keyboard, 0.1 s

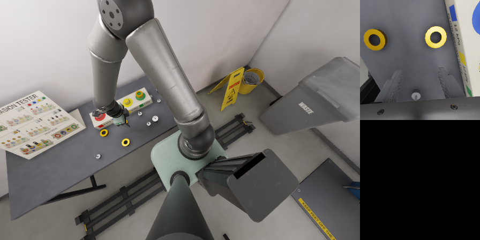R -311 655 254, 0 100 0, -30 0 95, 60. Base. Camera 754, 0 93 37, 100 0 0

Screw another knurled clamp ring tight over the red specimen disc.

> a5 f5 s22 q8
